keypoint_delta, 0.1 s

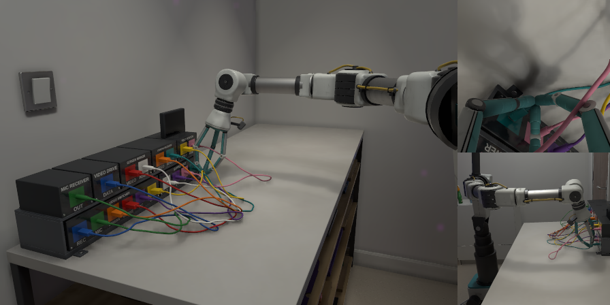R -82 354 1137, -30 95 -2, -10 -5 -99, 0, tips 0 -4 198, 5 5 200, -6 6 198. Base. Camera 393, 0 25 97, 100 1 0

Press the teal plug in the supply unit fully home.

R499495504502501536495498466t500524489i469480482m527482485
